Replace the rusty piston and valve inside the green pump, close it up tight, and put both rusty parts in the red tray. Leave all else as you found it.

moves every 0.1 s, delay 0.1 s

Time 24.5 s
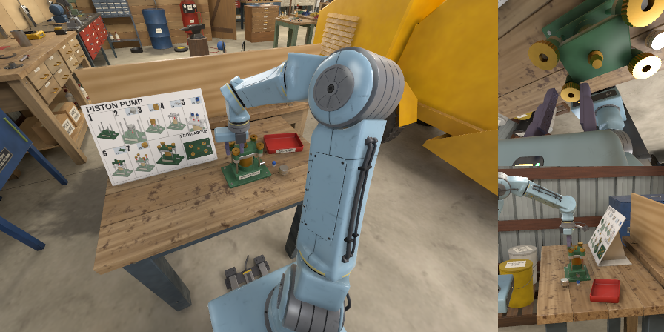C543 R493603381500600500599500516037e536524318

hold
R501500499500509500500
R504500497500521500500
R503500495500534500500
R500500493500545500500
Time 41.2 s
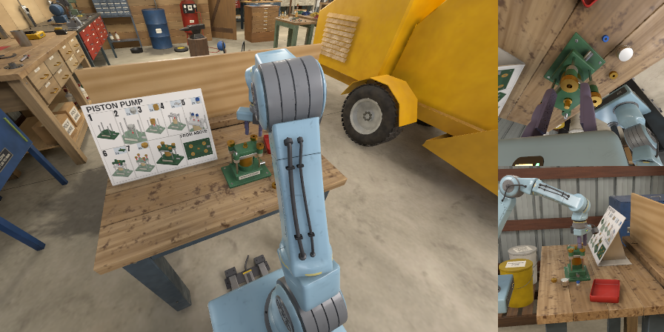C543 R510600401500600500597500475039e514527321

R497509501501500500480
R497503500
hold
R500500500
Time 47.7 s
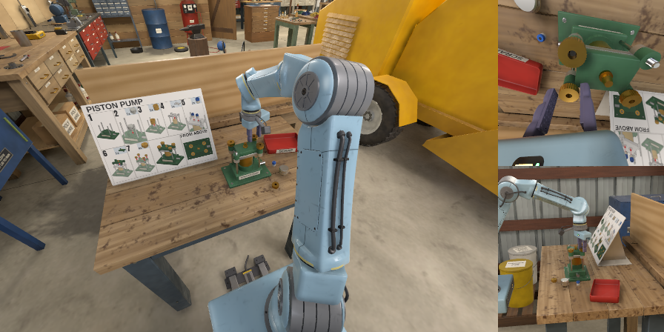C543 R503604399500600500420500440037e531528326

R498500508500554500500
R500500508500554500500e492503504
R501500508500555501500e493503504
R503500508500554500500e492502503
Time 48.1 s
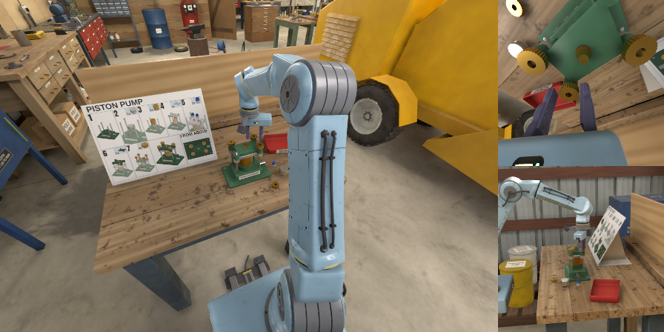C543 R502604402500600500401500517037e527529328

R505500507500554500500
R506500506500554500500
R507500504500555500500
R507501503500555500500
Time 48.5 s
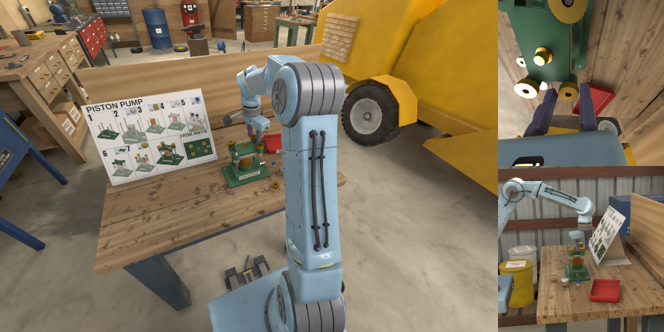C543 R504604406500600500445500584037e523530329

R509500501500555501500
R509500499500554501500
R508500498500554500500
R507500497500555500500
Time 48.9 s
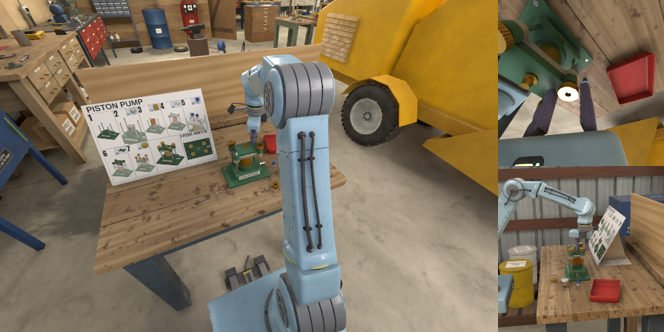C543 R507604406500600500524500597037e519530328

R506500495500555500500
R506500493500554500500e495497492
R504500492500555500500
R503500492500555500500
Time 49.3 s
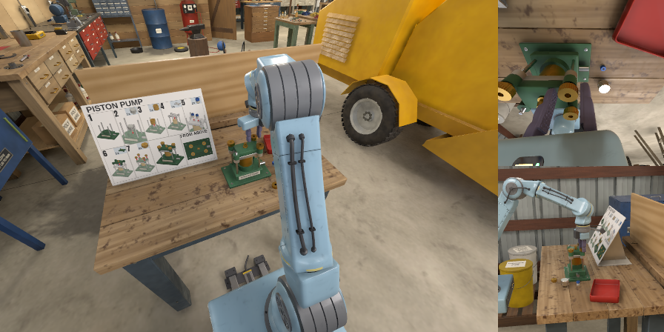C543 R510604404500600500588500548037e515529325

R499500493500546500500
R497500495500534500481e487499495
R497500498500520500500e488501497
R498501500500508500500
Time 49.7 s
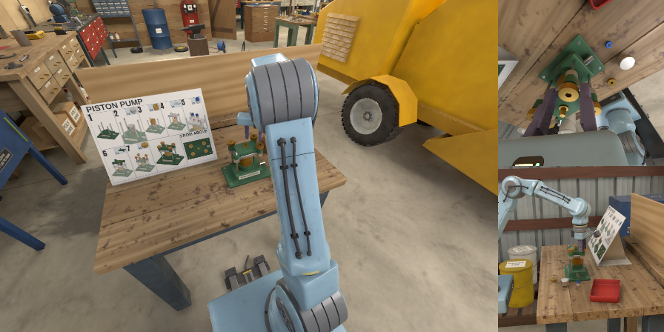C543 R510603401500600500599500487037e511528322

hold
hold
hold
hold
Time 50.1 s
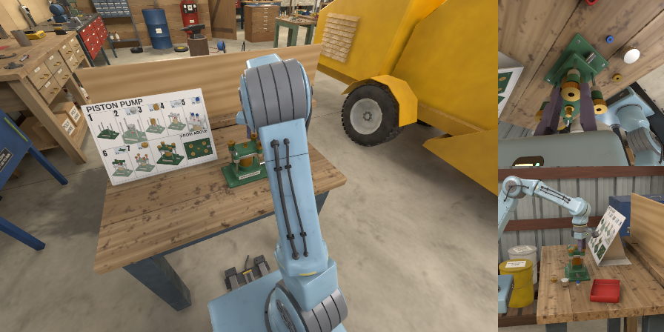C543 R509603401500600500597500474027e509528322

hold
R501500502500480500500
R501500505500461500500
R500500506500452500500
R499500506501448500500
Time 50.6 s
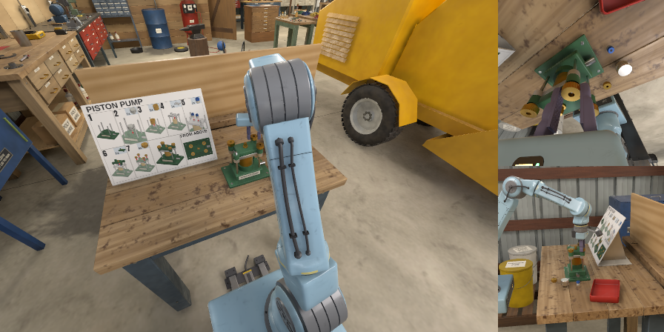C543 R509603402500600500599500512027e511528323

R498500506501447500500
R497500505500446499500
R496500504500445499500
R495500503500446499500
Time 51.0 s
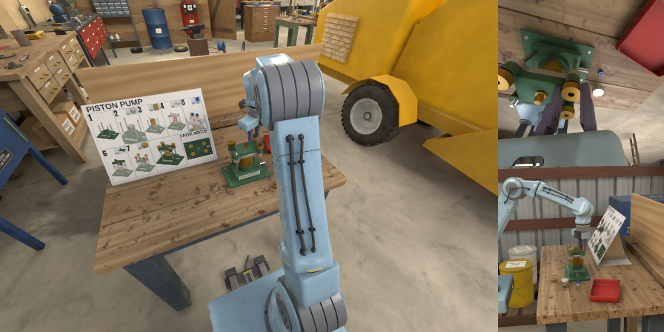C543 R508603404500600500560500580026e515529325

R494500502500446500500
R494500501501444500500
R494500499501444500500
R494500498500443499500e512499501
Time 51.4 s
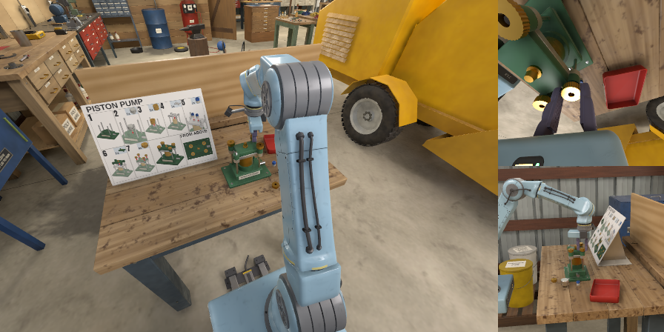C543 R505603405500600500482500598026e518529327

R495500497500444499500
R496500495500444500500
R497500495500445500500
R498500494500447500500
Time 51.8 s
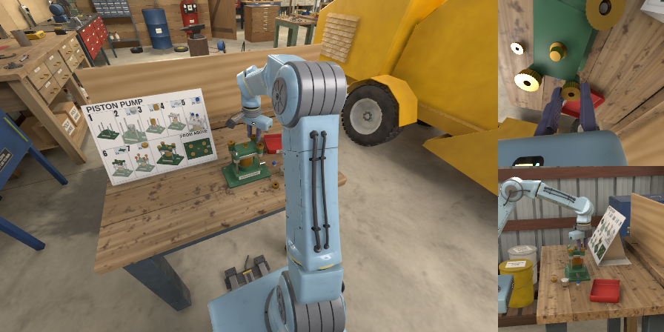C543 R503604404500600500415500552026e523529327

R499500494500446500500
R500500493500446500500
R502500494500446500500
R503500494500445499500
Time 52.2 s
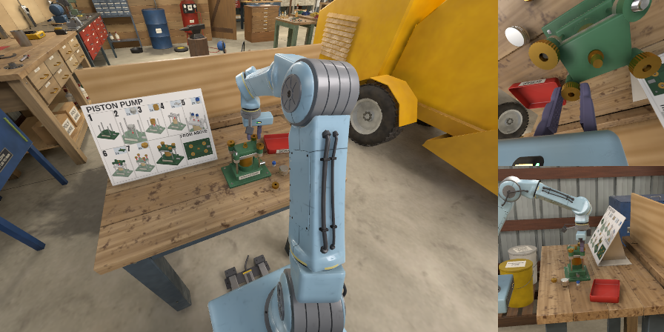C543 R503604401500600500401500484026e527528327

R504500495500446499500e515499499
R505500496500447499500e515500499
R506500497500448499500
R506500498500448499500
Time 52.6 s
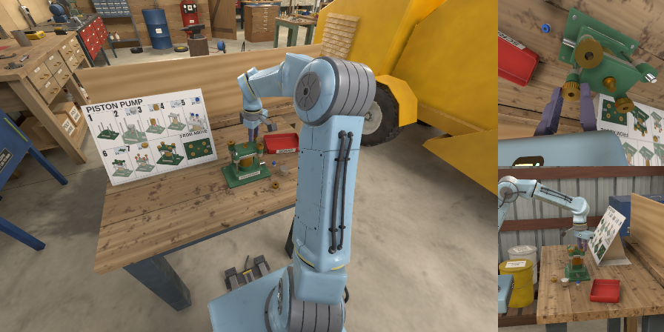C543 R504603399500600500453500412026e533528326

R506500499500449500500
R506500500500448500500
R506500501500449500500
R506500502500448500500
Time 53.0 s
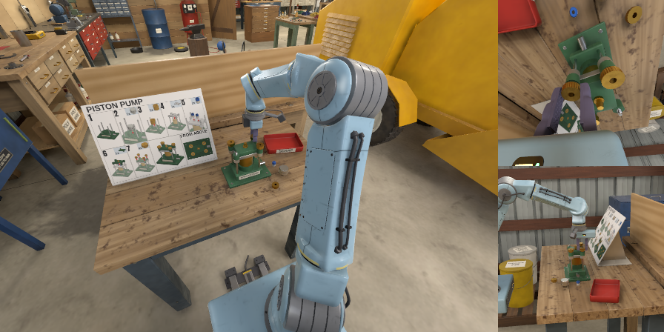C543 R507603399500600500529500404026e538529327

R505500503500449500500e515506506
R505500504500448500500e515507508
R504500505500450500500e513507508
R502500505500453499500e511507508
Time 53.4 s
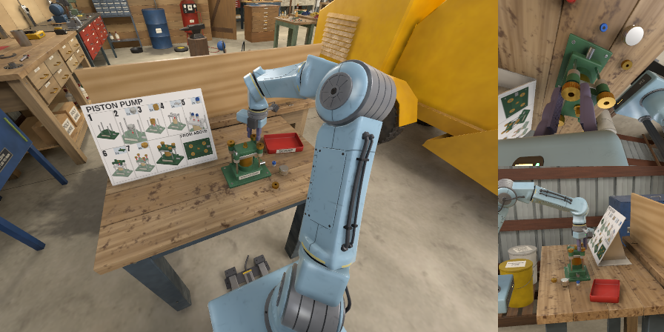C543 R509603400500600500588500452026e544531329

R502500505500460499500
R501500503500478500500
hold
hold
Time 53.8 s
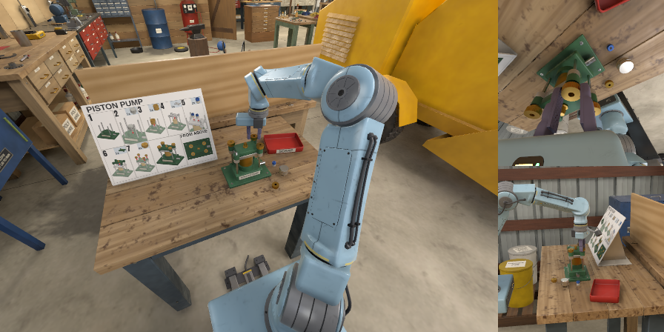C543 R509603402500600500600500496026e548533332

R501500500500500500511
hold
hold
hold
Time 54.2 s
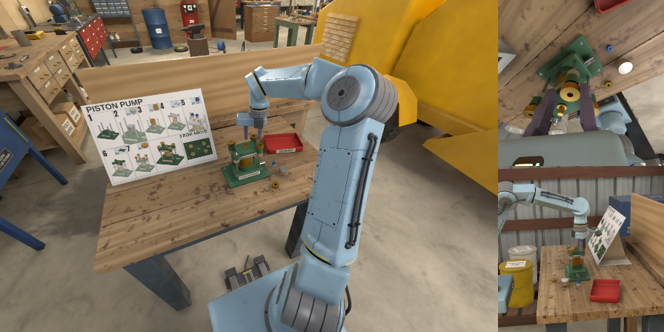C543 R510603402500600500600500497038e548533332

hold
R501500499500509500500
R502500497500521500500
R501500494500534500500
R499500493500545500500
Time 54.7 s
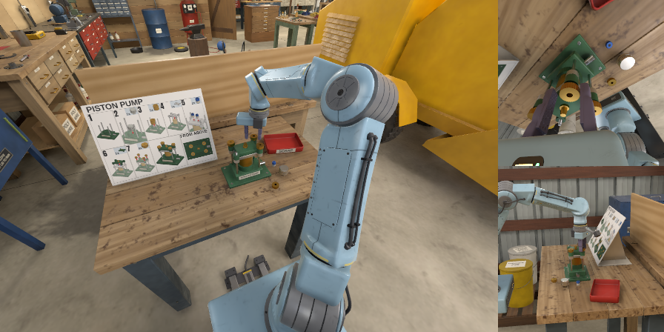C543 R510603401500600500598500481038e547532331

R496500493500551500500
R495500494500552500500
R494500495500553500500
R493500497501551500500
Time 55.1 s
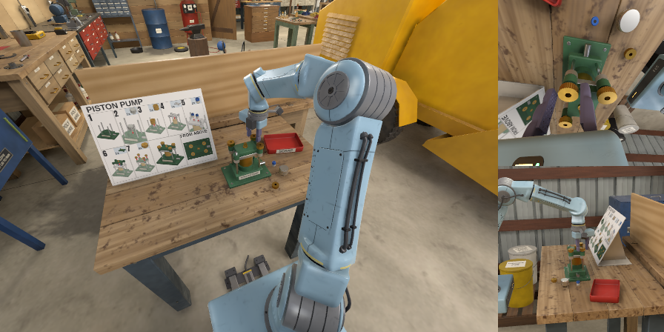C543 R509603398500600500561500421038e541529327

R492500498501552500500
R492500499500553501500
R492500501500553501500e490500500
R492500503500552500500
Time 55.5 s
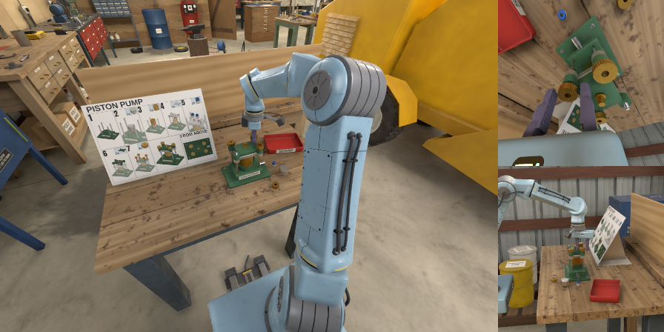C543 R506603397500600500487500401038e535527325

R493500504500552500500
R494500505500551500500
R496499507500551500500
R496500508500553500500
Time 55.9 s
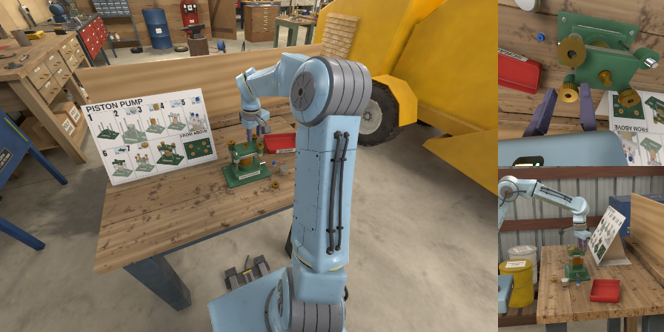C543 R503603399500600500420500439038e530528326

R498500508500553500500
R500500508500555500500
R502500508500555501500
R503500508500554501500
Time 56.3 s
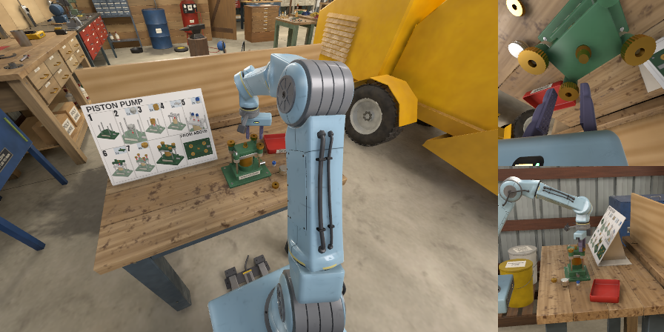C543 R502603402500600500401500517038e525529327

R504500507500555500500e494502503
R505500506500555500500
R508500504500555500500
R508501503500555500500
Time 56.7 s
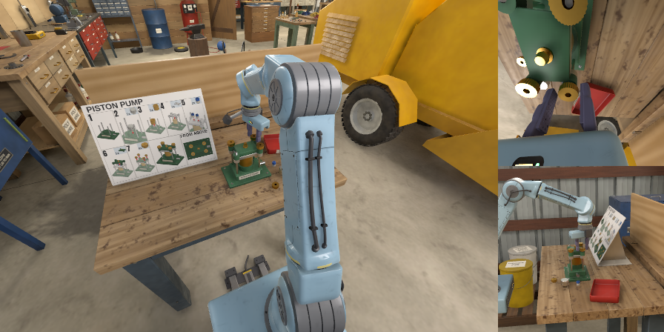C543 R503603406500600500445500584038e521530328

R508501501500554501500
R508500500500554501500
R508499498500554500500
R507500496500555500500
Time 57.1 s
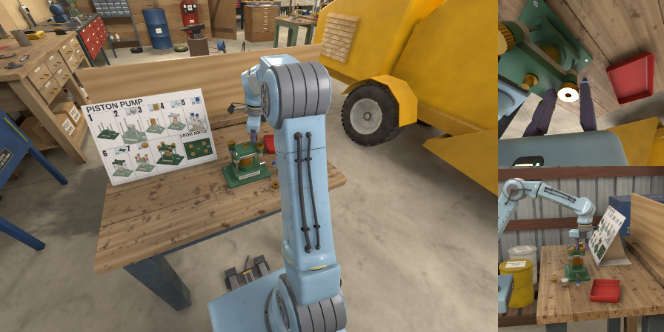C543 R507603406500600500524500597038e517530328

R507500494500555500500
R506500494500555500500
R504500493500555500500
R502500492500554501500
